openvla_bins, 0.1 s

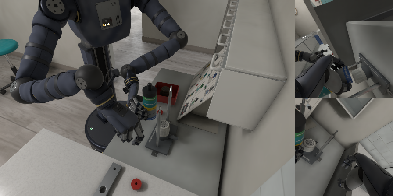R -64 125 565, -6 81 59, 92 28 -29, 39, tips 15 21 124, 23 76 125, 6 75 125, -10 40 65, -21 39 59. L 5 61 742, 80 59 -14, 53 -57 62, 49, tips 15 -14 125, 21 -78 126, 4 -78 125, -12 -77 122, -27 -76 109. Camera 661, 0 -74 -68

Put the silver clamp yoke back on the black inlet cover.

122 137 113 132 129 127 113 128 128 128 128 128 128 128 128 128 128 128 128 128 128 128 127 128 128 128 128 128 92 128 128 128 128 128 128 128 128 128 128 128 128 128 128 128
